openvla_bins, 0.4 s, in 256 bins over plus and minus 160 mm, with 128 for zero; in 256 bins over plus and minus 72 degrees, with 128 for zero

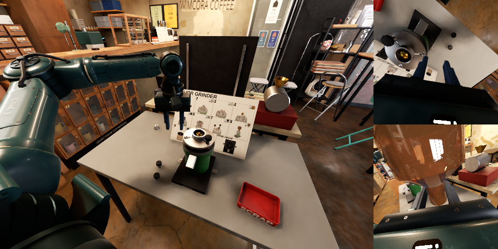R 515 81 331, -60 -46 65, 80 -34 50, 42. L -44 5 486, -1 82 57, -100 -3 3, 39. Base. Head 29 35. Camera 531, 0 -82 -57

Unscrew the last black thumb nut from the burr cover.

128 128 128 128 128 128 74 193 134 120 128 184 166 90 128 128 128 128 128
